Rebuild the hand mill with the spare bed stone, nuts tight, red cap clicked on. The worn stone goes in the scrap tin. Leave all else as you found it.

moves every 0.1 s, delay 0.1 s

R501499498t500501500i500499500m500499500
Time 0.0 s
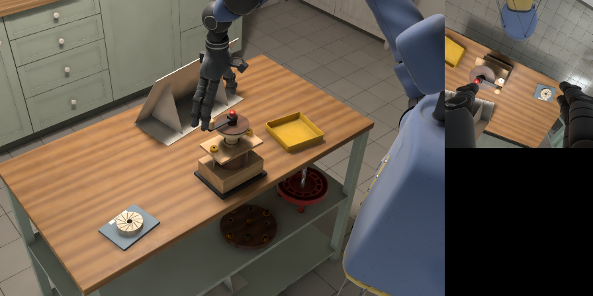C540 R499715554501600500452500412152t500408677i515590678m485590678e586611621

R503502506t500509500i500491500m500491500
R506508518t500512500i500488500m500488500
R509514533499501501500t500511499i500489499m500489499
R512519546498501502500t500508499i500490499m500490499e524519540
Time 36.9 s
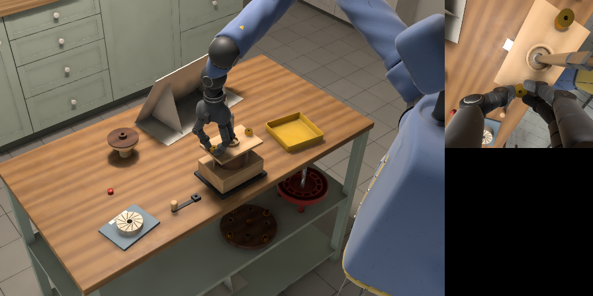C540 R496774580500600500594500466013t500481676i515517677m485517677e574640641

R501498497500453500500t500499500i500501500m500501500
R501498498500468500500t500498500i500502500m500502500
Rt500497500i500503500m500503500
R501499499500516500500m500503500e500504504
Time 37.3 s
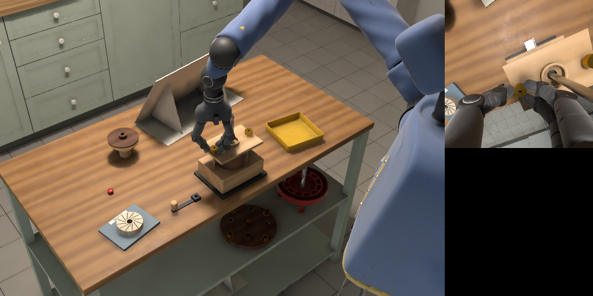C540 R496774580500600500598500522018t500479676i515520678m485519677e574635638

R501499500500539500500
R501499500500548500500t500498500i500501500
R500499499500550500500i500501500m500501500e499514510
R501500499500549500500
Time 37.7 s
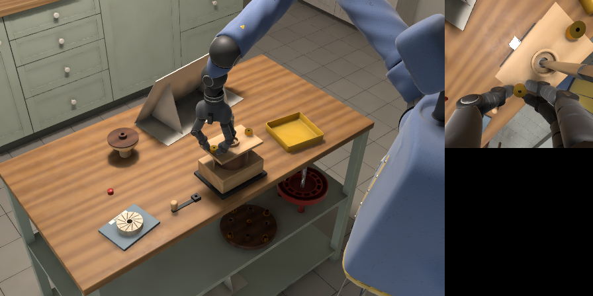C540 R496774580500600500594500467022t500476676i515521677m485521677e575639641

R501499499500548500500i500501500m500501500e499512508
R501499499500547500500i500501501m500501501
R501499499500547500500i500502501m500501501
R501499499500548500500t500499500e498513508
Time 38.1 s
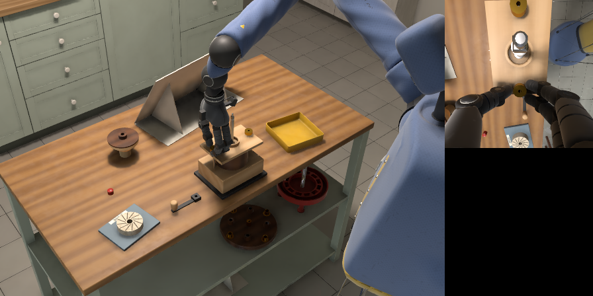C540 R496774581500600500549500413024t500476676i515522678m485522678e574643644

R501499499500548500500m500501500
R502499498500547500500t500501500i500499500m500499500e499511507
R502499498500547500500t500505499i500496499m500496499
R501499498500545500500t500504500i500496500m500496500
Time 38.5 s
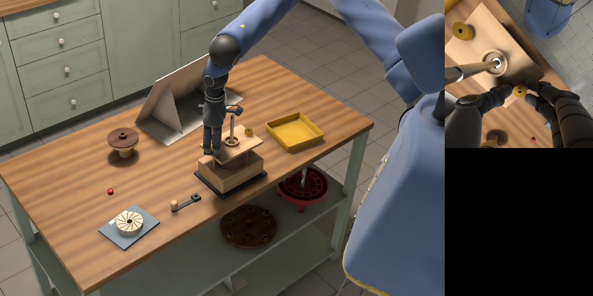C540 R497774581500600500479500402024t500476676i515523678m485523678e574648647

R501499498500531500500t500505499i500495499m500496499e499508504
R500499499500511500500t500510496i500492497m500492497
R500498498500485500500t500514494i500489496m500489496
R500498498500463500500t500511495i500492497m500492497e500494496
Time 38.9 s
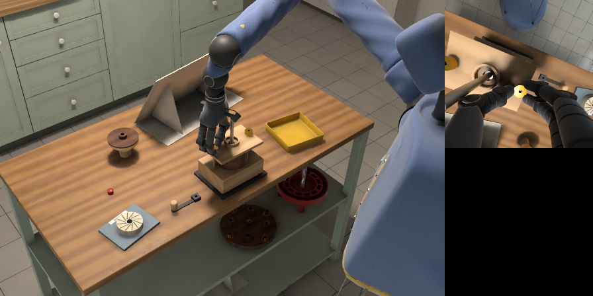C540 R497774581500600500449500414015t500480675i515518677m485518677e574651649

R500498498501454500500t500512495i500491497m500492497
R500498498501452500500t500512496m500492498e500490493
R500498498500452500500
R500497498500452500500m500493498e501491494
